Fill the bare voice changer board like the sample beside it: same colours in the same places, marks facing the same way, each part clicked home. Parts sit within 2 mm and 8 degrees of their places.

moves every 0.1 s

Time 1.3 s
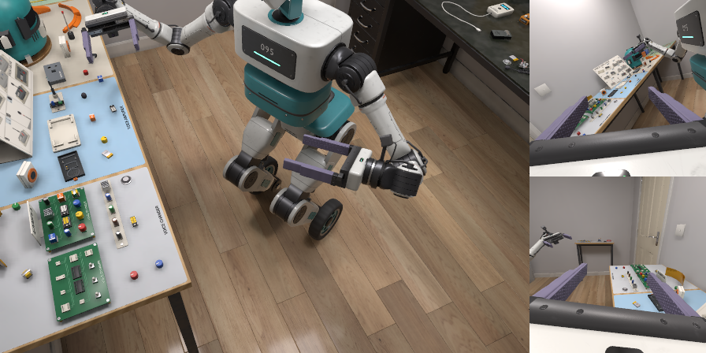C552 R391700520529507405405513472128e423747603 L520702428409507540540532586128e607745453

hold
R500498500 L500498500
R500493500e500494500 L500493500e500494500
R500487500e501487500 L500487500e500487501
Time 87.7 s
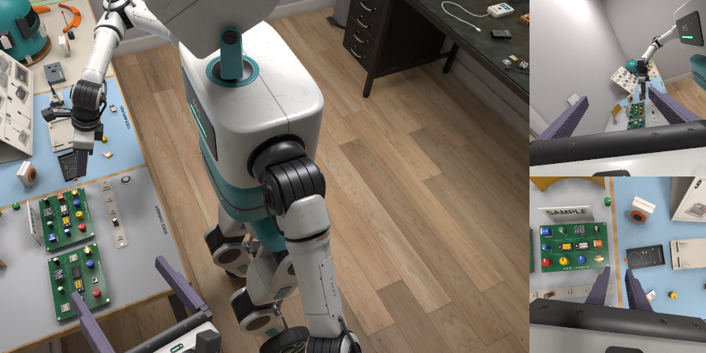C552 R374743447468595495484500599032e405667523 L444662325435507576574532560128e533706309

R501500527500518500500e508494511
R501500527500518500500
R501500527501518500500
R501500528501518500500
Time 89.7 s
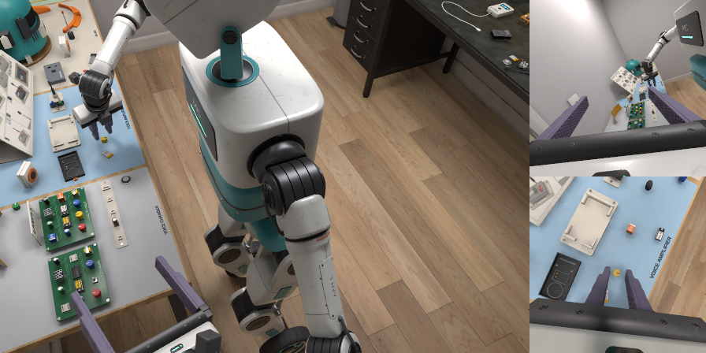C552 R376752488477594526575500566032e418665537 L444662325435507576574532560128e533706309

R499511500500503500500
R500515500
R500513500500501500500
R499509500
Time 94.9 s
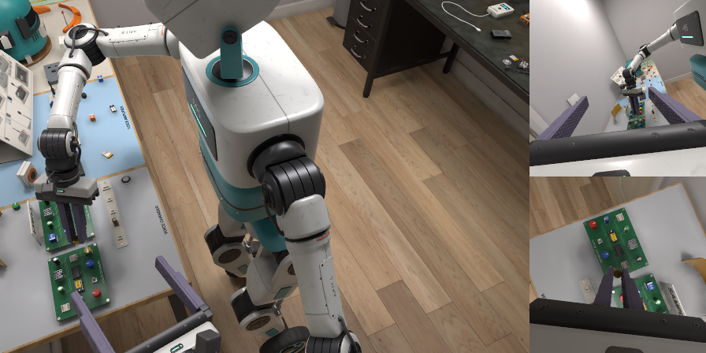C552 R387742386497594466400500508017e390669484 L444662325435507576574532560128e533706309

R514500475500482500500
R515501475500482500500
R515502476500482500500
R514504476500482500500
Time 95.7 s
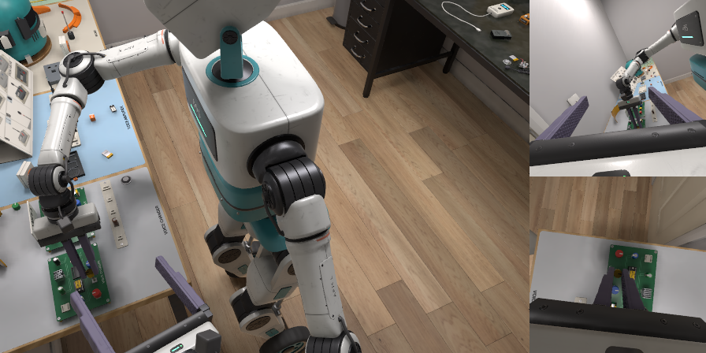C552 R398748367513594468408500461017e391673462 L444662325435507576574532560128e533706309

hold
R500500500
hold
hold
R500502500
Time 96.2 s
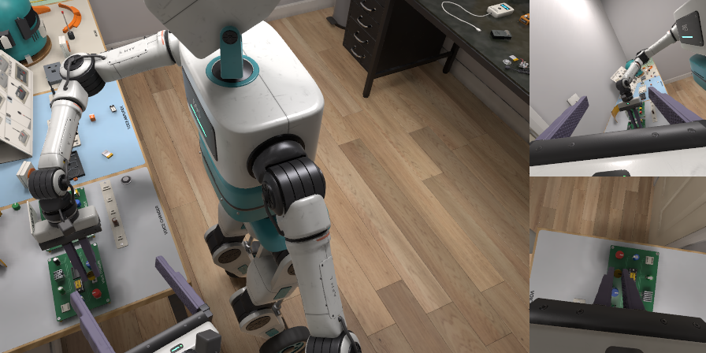C552 R398749367514594468408500460017e392674462 L444662325435507576574532560128e533706309

R500504500
hold
R500501500
R500503500
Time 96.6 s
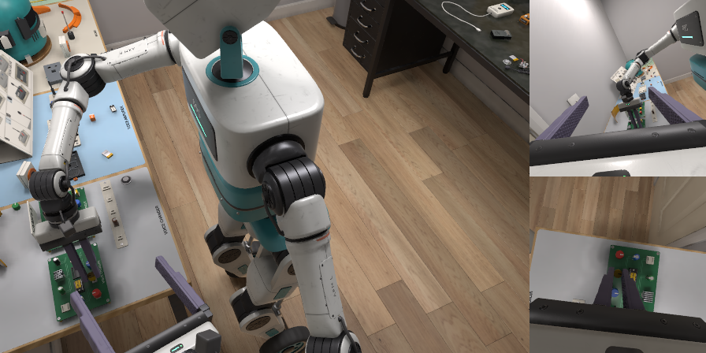C552 R398750366514594468408500460017e392675462 L444662325435507576574532560128e533706309

R500506500
R500506500
R500506500
hold
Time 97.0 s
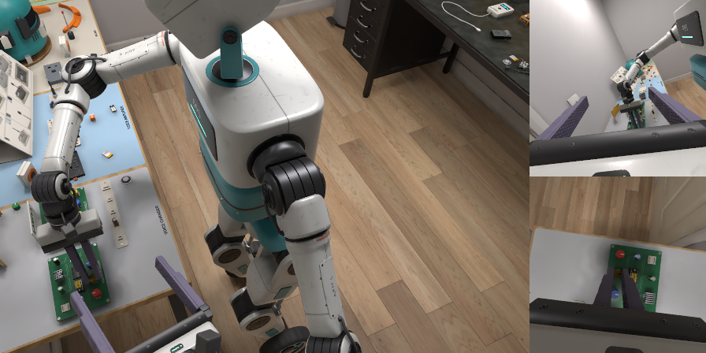C552 R398752366514594468408500460017e392676462 L444662325435507576574532560128e533706309

R500501500
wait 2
R500505501
R500510501
R501514502
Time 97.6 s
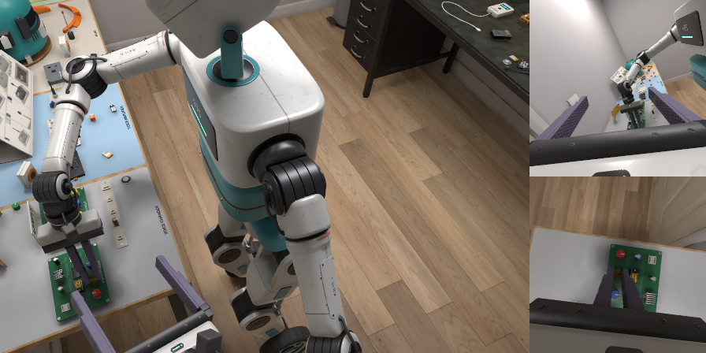C552 R398752366514594467408499460017e392676462 L444662325435507576574532560128e533706309

R501517502
R501518502
R501516502
R501511501
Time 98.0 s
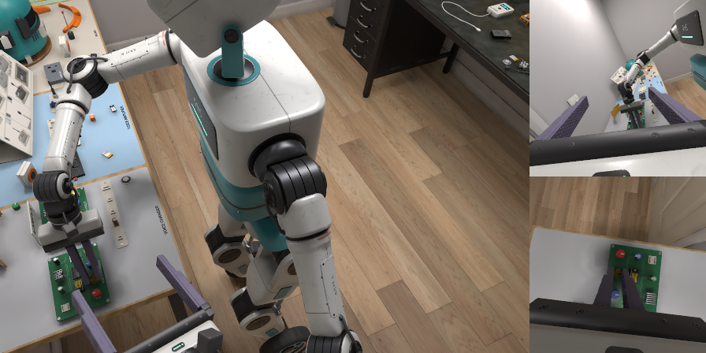C552 R398753367514593467408499460017e392677463 L444662325435507576574532560128e533706309

R500506501
R500504500
R500502500
hold
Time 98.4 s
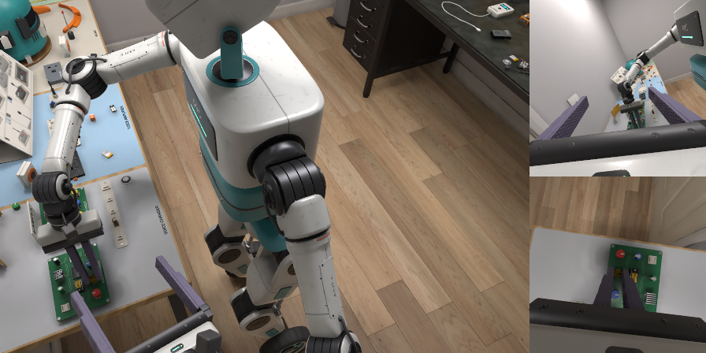C552 R398753367514594468408500460017e392676462 L444662325435507576574532560128e533706309

hold
R500500500
R500498500
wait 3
R500497500500500500510
R500497500500500500508
hold
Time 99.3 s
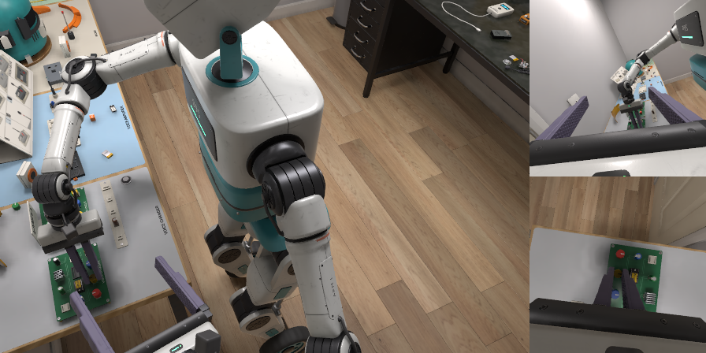C552 R398753367514594468408500460017e392676462 L443662324435507576574532560128e533706309

hold
hold
R500501501
R499495502500501500505
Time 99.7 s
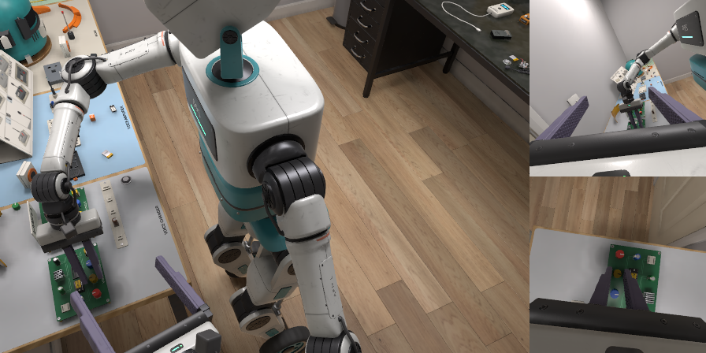C552 R398751367514594468408500460025e392676462 L444662325435507576574532560128e533706309

R497482506500504500500
R493477512500508500500e494485515
R489484519500513500500e494487522
R487492524500517499500e495490527
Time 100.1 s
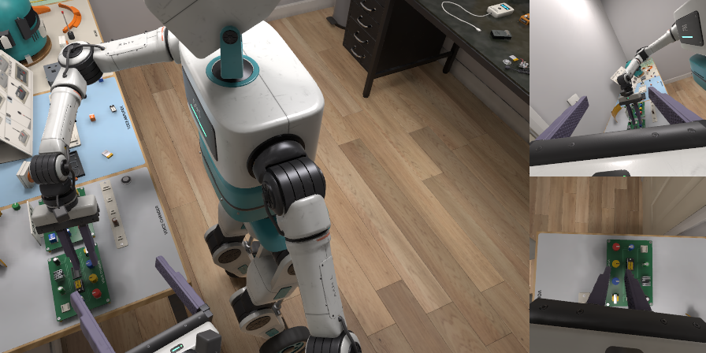C552 R395744373508594466403499475030e390671469 L444663325435507576574532560128e533706309

R485496527500518499500e497494528
R485499527501518500500
R485500526501518500500
R485500526500518500500
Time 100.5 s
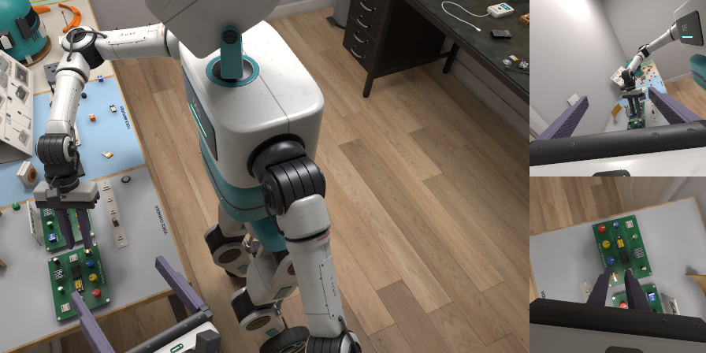C552 R388743385499594465400500503030e389668481 L444662325435507576574532560128e533706309

R485500527500518500500
R485501527500517500500
R485500526500517500500
R485500526501518499500
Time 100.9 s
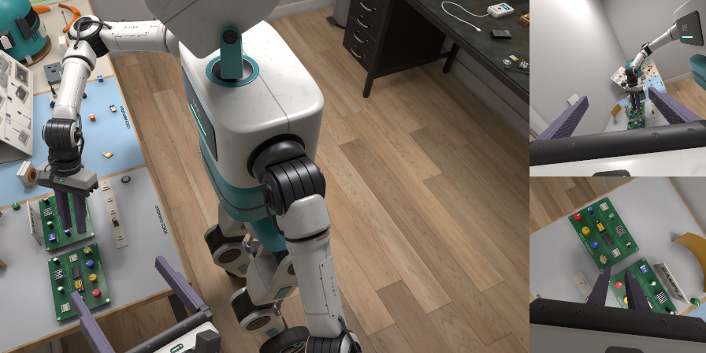C552 R382743397489594466405500530030e391668493 L444662325435507576574532560128e533706309

R485500527501518499500
R485501527500518500500
R487501527500518500500
R487500528501517500500
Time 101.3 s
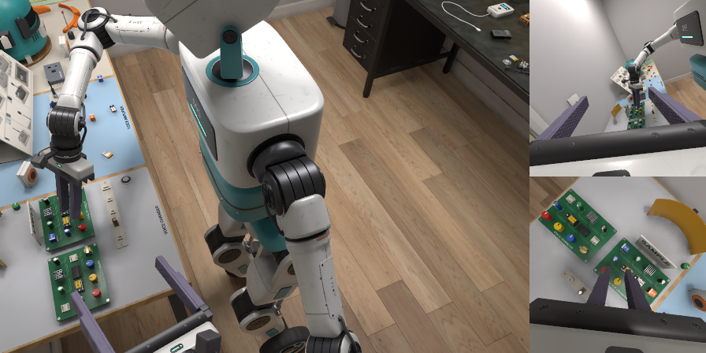C552 R376743409481594471417500555030e394668502 L444662325435507576574532560128e533706309

R487500528501517500500
R488500528500518500500e506496516
R489500528500518500500
R489500528500518500500
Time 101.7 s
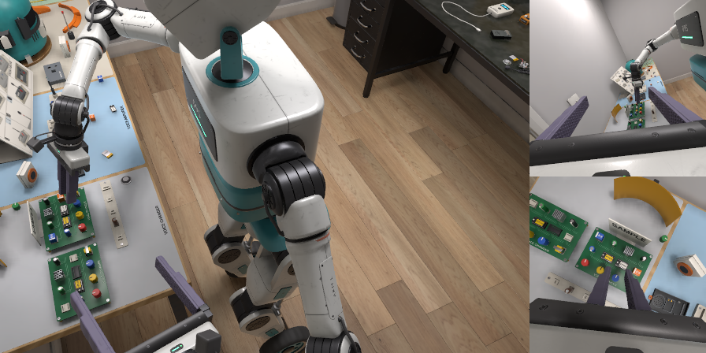C552 R370743422474594477435500576030e397667510 L444662325435507576574532560128e533706309

R490500529500518500500
R491500529501517500500
R491500530501517500500
R492500530500518500500
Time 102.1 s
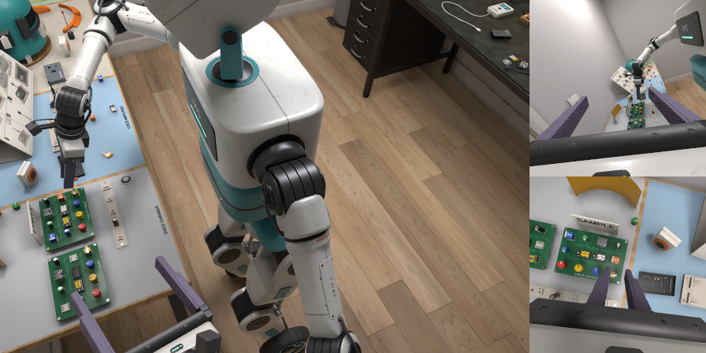C552 R367743435469594485458500591030e401666517 L444662325435507576574532560128e533706309

R493500530500518500500
R493500529500518500500
R494500529501518500500
R495501530501518500500e508496512
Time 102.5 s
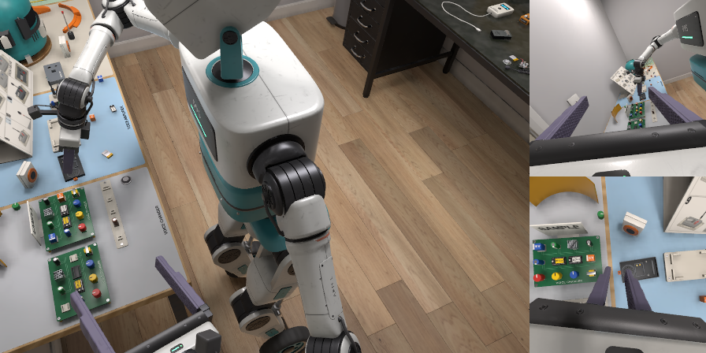C552 R364743448466594495484500599030e405666523 L444662325435507576574532560128e533706309

R496501531500518500500e509495512
R496500530500517500500e509496512
R496500530501517500500
R497500531501518500500
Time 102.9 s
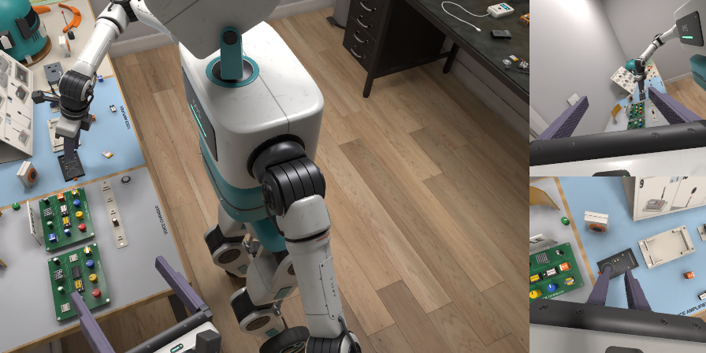C552 R363743462466594504512500599030e409664528 L444663325435507576574532560128e533706309

R498500530500518500500
R499500531500518500500
R499500531500518500500
R499500530500518500500
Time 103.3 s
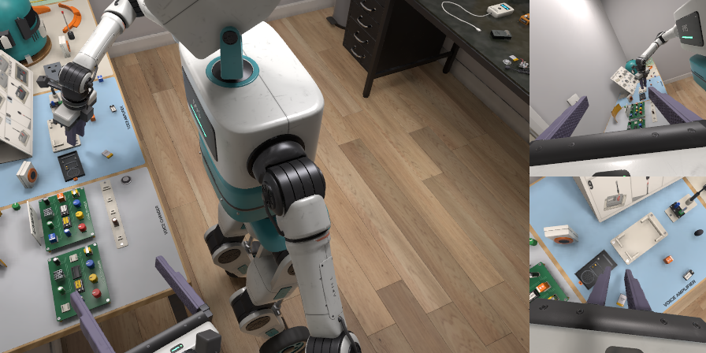C552 R362743476468594513539501592030e414663533 L444662325435507576574532560128e533706309

R499500530501518500500
R499500531501518500500
R499500531500517500500
R499500531500517500500
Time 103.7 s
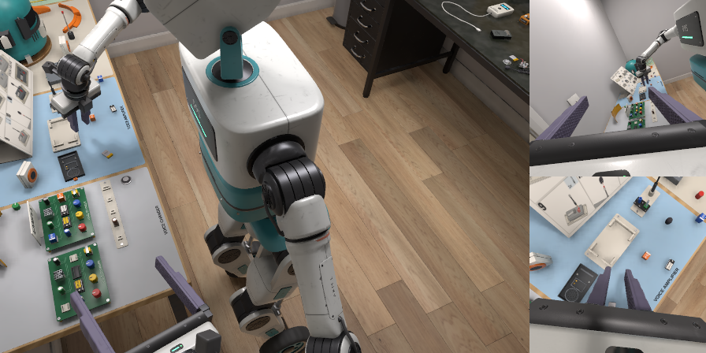C552 R362743489473594521562500578030e418662537 L444662325435507576574532560128e533706309

R499500530500518500500
R499501530500518500500
R499503530500518500500
R499507529501518500500
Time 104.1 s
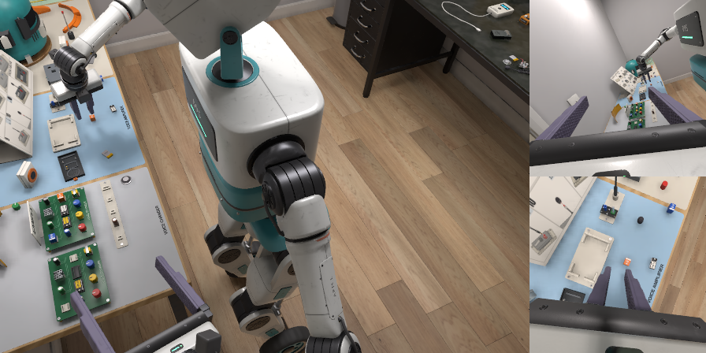C552 R362744503480594528582501558030e422661540 L444662325435507576574532560128e533706309

R499511528501518500500
R500515523500515500500
R500518515500510500500
R500515507500505500500
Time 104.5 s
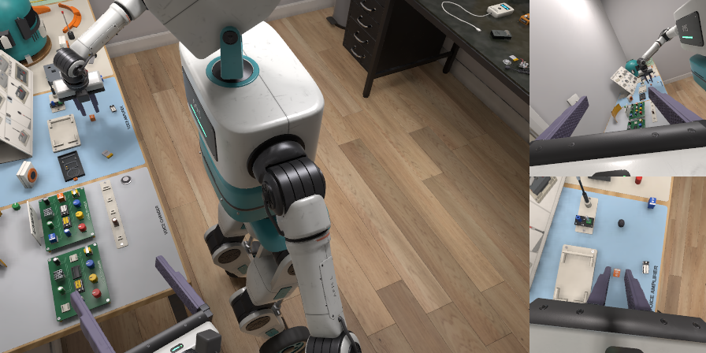C552 R362751512486594531591500541030e422662540 L444662325435507576574532560128e533706309

R499507502
hold
hold
R500511498500500500500
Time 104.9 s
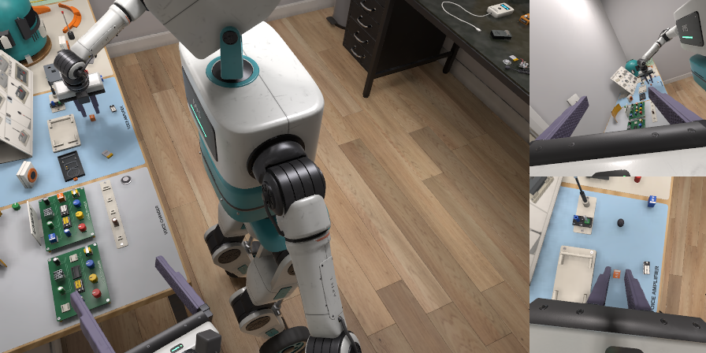C552 R362752512486594531592500540030e422662540 L444662325435507576574532560128e533706309

R500519498500501500470
R500514499
hold
hold
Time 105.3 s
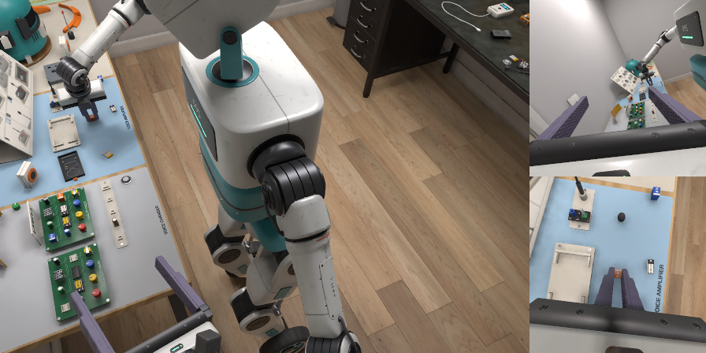C552 R362757511486594531592500539014e420664538 L444662325435507576574532560128e533706309

hold
R500500500
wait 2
R500487499
R500474498500498500500
R500471493500492500500
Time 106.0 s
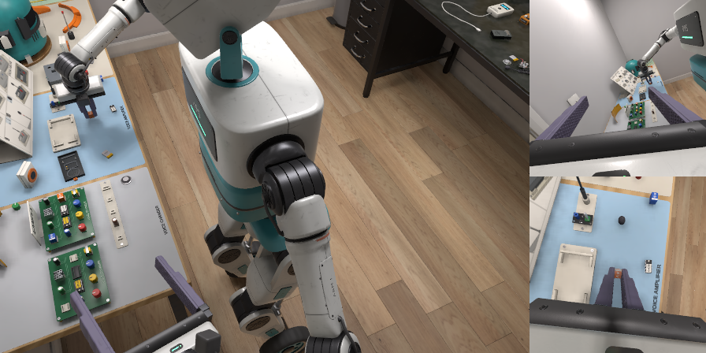C552 R362751511486594531591500541014e422663539 L444662325435507576574532560128e533706309

R500475487500486500500
R500481482501483499500
R499486477500482500500
R500492474500481500500
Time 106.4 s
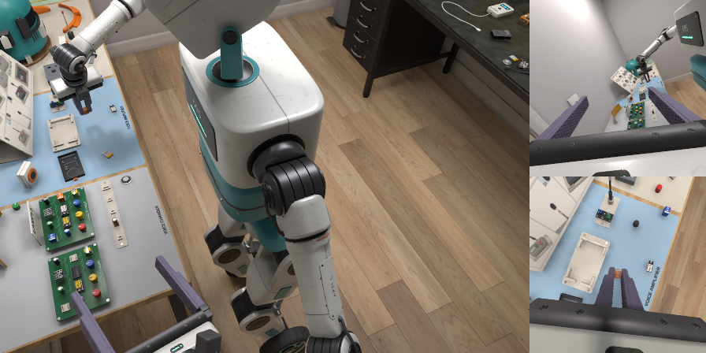C552 R362742503479594527579500562014e423661540 L444662325435507576574532560128e533706309

R500495473500481500500e494497497
R500498472500482500500
R500499472499482500500
R501501472499482499500
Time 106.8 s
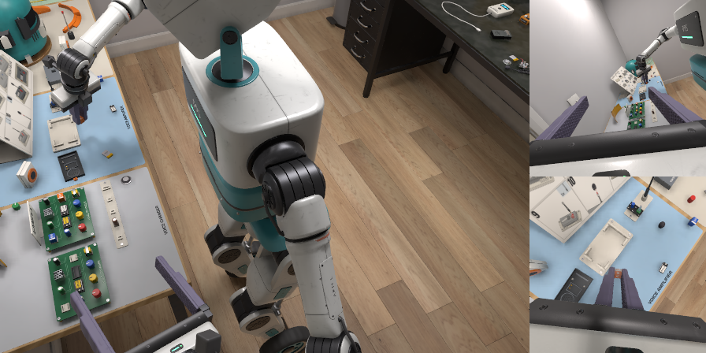C552 R361741491472594520558500581014e420661539 L444662325435507576574532560128e533706309

R500500472500482500500
R499500472500481500500
R500500472500481500500
R501500473499482500500
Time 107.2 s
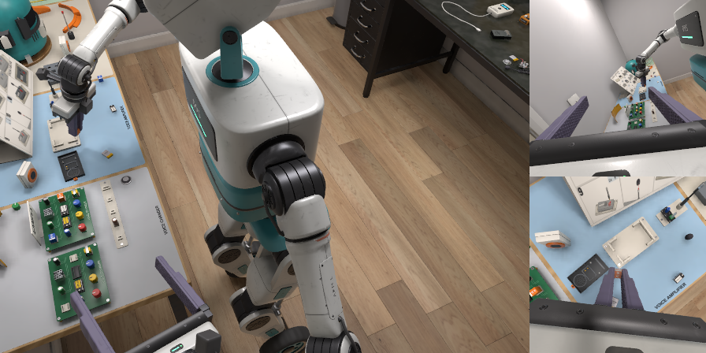C552 R361741478468594512533499595014e417662536 L444662325435507576574532560128e533706309

R500500472499482500500
R500500472500482500500
R501500472500482500500
R502500473500482500500
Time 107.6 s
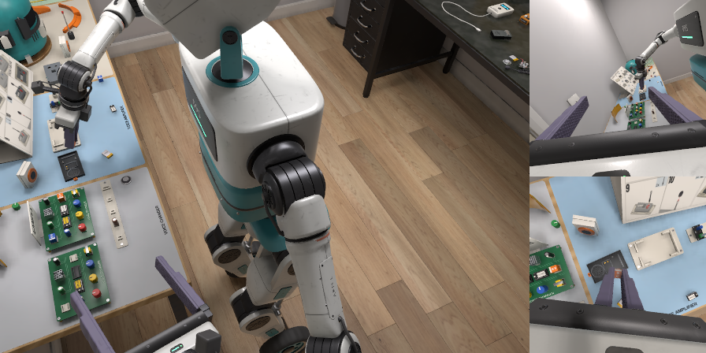C552 R361741466466594502505500600014e413663532 L444662325435507576574532560128e533706309

R502500473499481500500
R502500473499481500500
R503500472500482500500
R503500472500482500500e490499489
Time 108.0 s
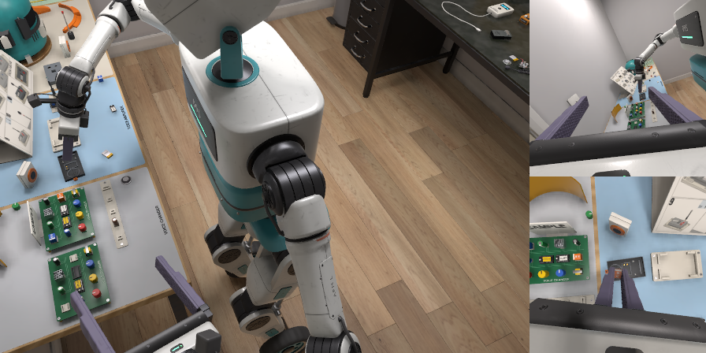C552 R362741454467594492476500597014e409664529 L444662325435507576574532560128e533706309

R504500473500482500500
R504500473500482500500
R504500473499482500500
R505500473499482500500
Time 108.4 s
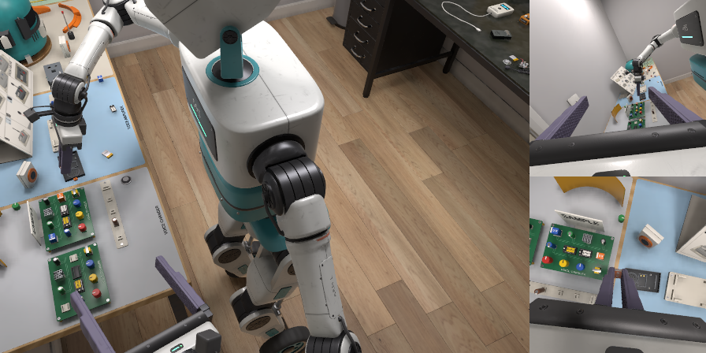C552 R363741441470594483450500587014e405665524 L444662325435507576574532560128e533706309

R506500473500481500500
R506500473500481500500
R507500473500482500500
R507500473500482500500
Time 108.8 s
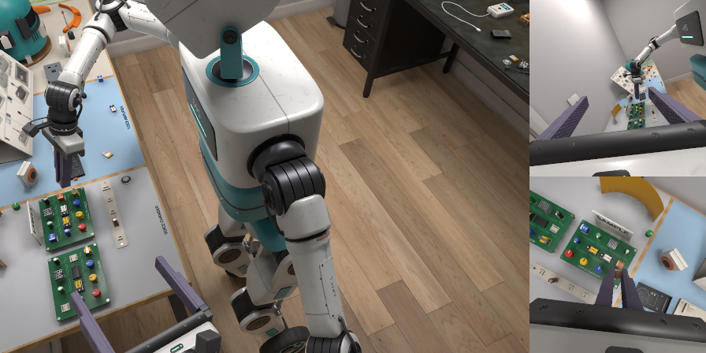C552 R366741429476594475428500569014e401666518 L444662325435507576574532560128e533706309

R507499473499482500500e491498485
R507499473499482500500
R508500474500482500500
R509500474500482500500
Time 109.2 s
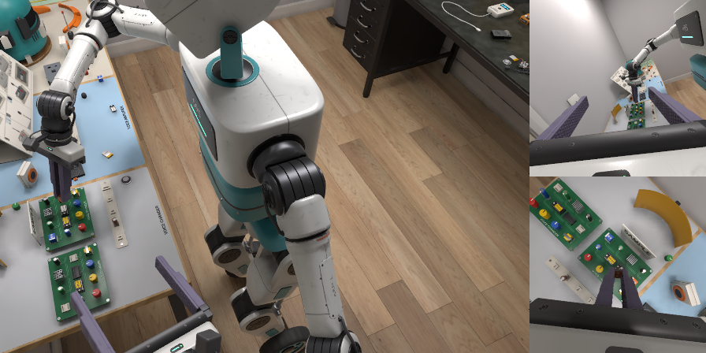C552 R369741417484594470411500546014e397666510 L444662325435507576574532560128e533706309

R509500474500482500500
R509500474500481500500
R509500474499481500500
R509500474499482500500
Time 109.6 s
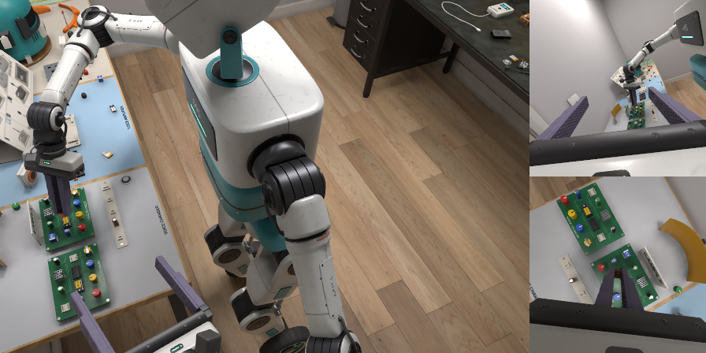C552 R373741405494594466402500519014e393667501 L444662325435507576574532560128e533706309

R510500474500482500500
R510500474500482501500
R509501474500482501500
R509503474500482500500
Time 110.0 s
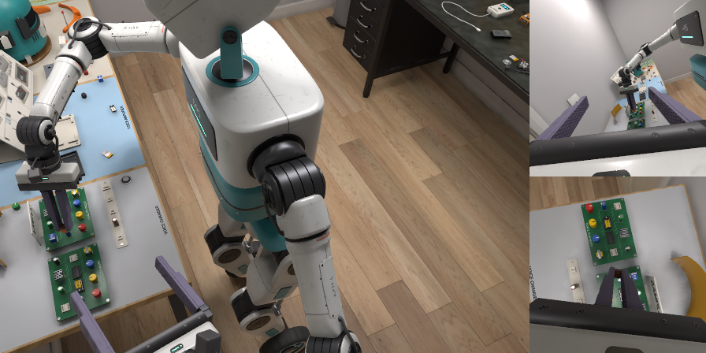C552 R377741394503594466400500491014e391668490 L444662325435507576574532560128e533706309

R509505475500482500500
R508509477500482500500
R507514480499483500500
R505519487499489500500
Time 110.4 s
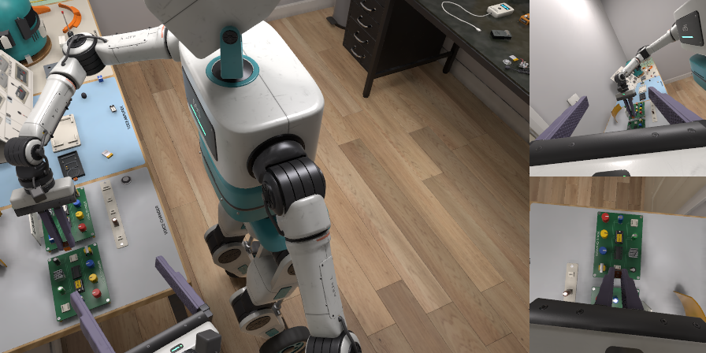C552 R381745383513594468407500464014e390672477 L444662325435507576574532560128e533706309

R502520494500495501500
R500512498
R500504500500500500500
hold
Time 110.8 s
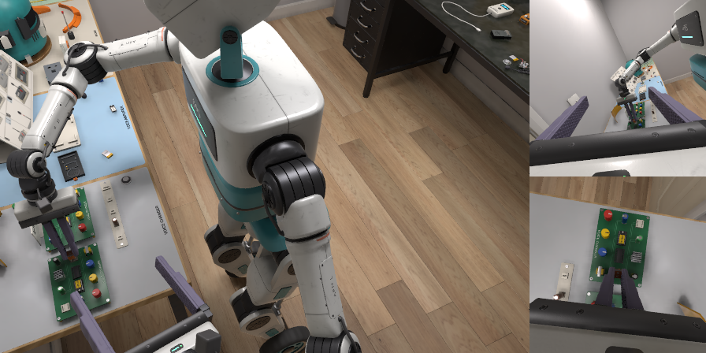C552 R381751382514594468409500460014e391674475 L444662325435507576574532560128e533706309

hold
R500502501
R500504501
hold
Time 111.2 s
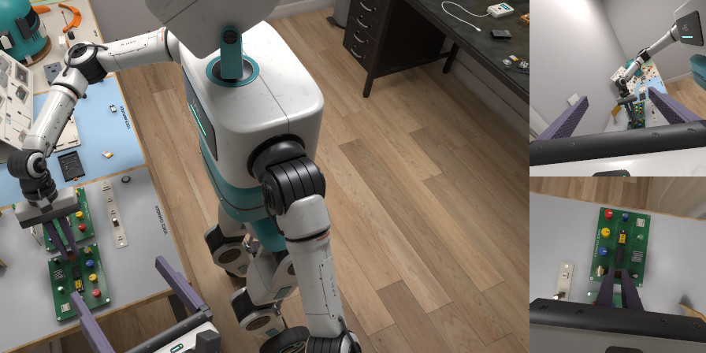C552 R381752382514594468408500460014e391675475 L444662325435507576574532560128e533706309

R500501500499500500500
R500503500
R500505500
R500504500
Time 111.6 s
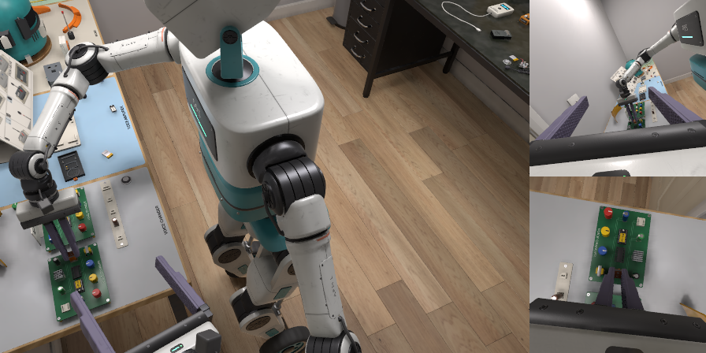C552 R381753382514594468408500460014e391676475 L444662325435507576574532560128e533706309

R500502500
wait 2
R501508501
R501514501
R502519502
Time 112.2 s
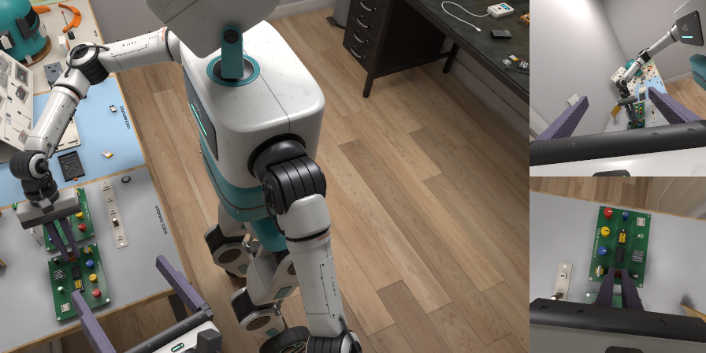C552 R381753382514593467408499460014e391676475 L444662325435507576574532560128e533706309

R502523502
R502524503
R502522503
R501516502
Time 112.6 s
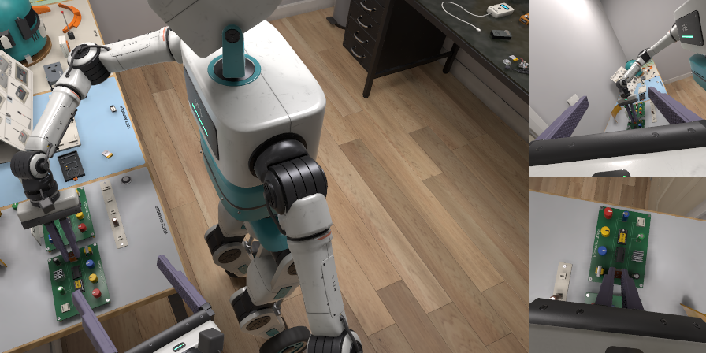C552 R381754382514593466408499460014e391677476 L444662325435507576574532560128e533706309

R501509501
R500505501
R500503500
R500502500
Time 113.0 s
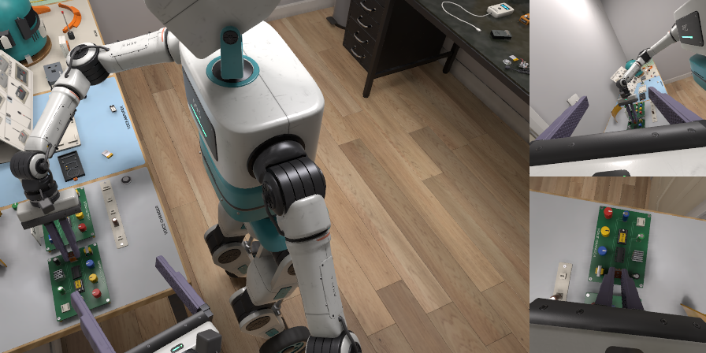C552 R381754382514593466408499460014e391676476 L444662325435507576574532560128e533706309

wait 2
R500500500
R500498500
Re498494496
hold
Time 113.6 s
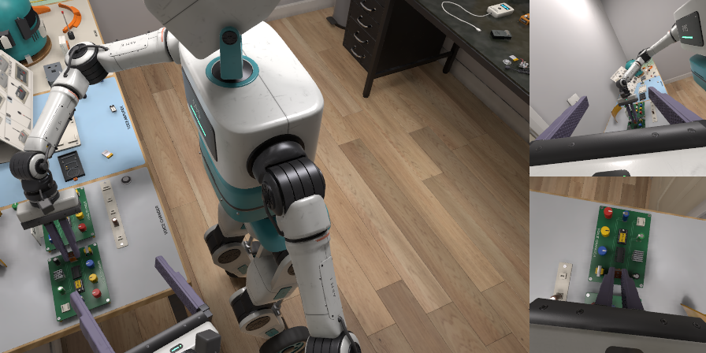C552 R381754382514593467408499460014e391676476 L444662325435507576574532560128e533706309

hold
hold
R500498500501500500510
R500498500501500500509
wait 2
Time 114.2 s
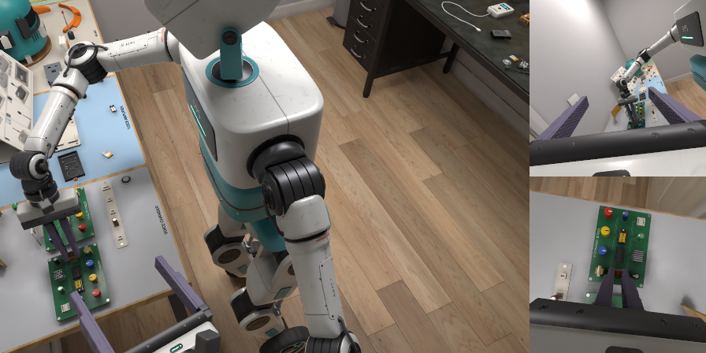C552 R381753382514593467408499460023e391675475 L443662325435507576574532560128e533706308

hold
hold
R499493504501501500510
R497478509501502500500
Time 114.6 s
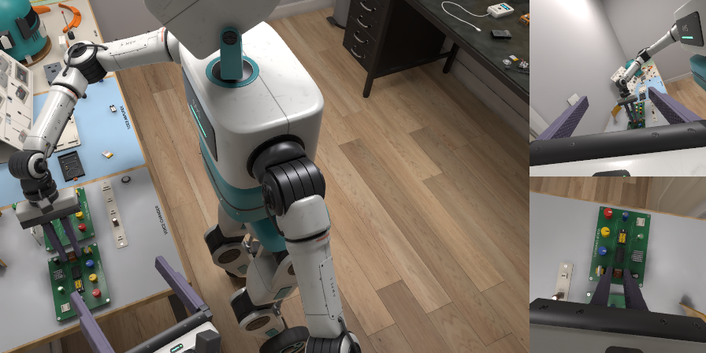C552 R381752382514594468408500460023e390674476 L444662325435507576574532560128e533706308

R493473521500505500500
R489481537500510500500
R486491548500512500500
R484496551500513499500
